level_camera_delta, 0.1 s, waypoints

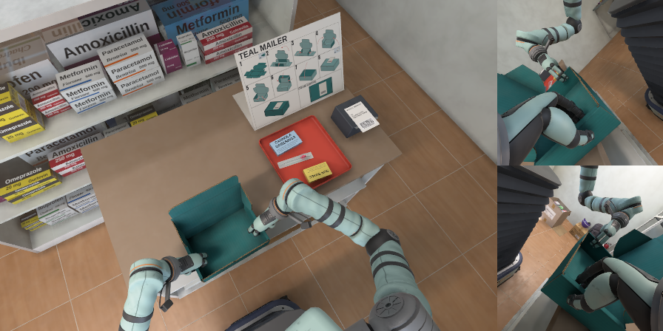R 40 939 216, -3 100 -2, -91 -4 -42, 14, tips 13 26 105, 18 52 105, 4 54 105. L -153 942 108, 3 100 1, -84 3 -54, 16, tips 13 -25 105, 17 -53 105, 4 -53 105. Base. Camera 1719, 0 91 42, 100 0 0

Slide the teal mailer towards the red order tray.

R500500500500500500491t500502500i500493500m500493500 L500500500500500500491t499499500i500505500m500506500 B500501500
